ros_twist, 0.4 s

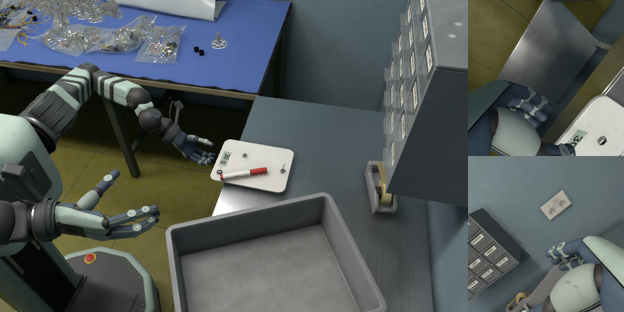R 472 -60 383, 47 88 -7, 87 -47 -13, 81, tips 13 -10 103, 18 89 104, 3 90 105, -11 90 102. L 427 385 18, 100 -6 -2, 2 -5 100, 42, tips 13 -12 105, 18 -66 105, 3 -66 105, -11 -67 102. Camera 747 -372 863, -21 65 -73, 96 26 -5

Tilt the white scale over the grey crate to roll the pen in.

right_twist: {linear: {x: 0.000, y: 0.000, z: 0.000}, angular: {x: 0.00, y: 0.00, z: 0.00}}
right_gripper: {position: 0.081}
right_thumb: {thumb_x: 0.000, thumb_y: 0.000, thumb_z: 0.000}
right_index: {index_x: 0.000, index_y: 0.000, index_z: 0.000}
right_middle: {middle_x: 0.000, middle_y: 0.000, middle_z: 0.000}
right_ring: {ring_x: 0.000, ring_y: 0.000, ring_z: 0.000}
left_twist: {linear: {x: 0.001, y: -0.001, z: -0.010}, angular: {x: -0.08, y: 0.00, z: 0.08}}
left_gripper: {position: 0.042}
left_thumb: {thumb_x: 0.000, thumb_y: 0.000, thumb_z: 0.000}
left_index: {index_x: 0.000, index_y: 0.000, index_z: 0.000}
left_middle: {middle_x: 0.000, middle_y: 0.000, middle_z: 0.000}
left_ring: {ring_x: 0.000, ring_y: 0.000, ring_z: 0.000}
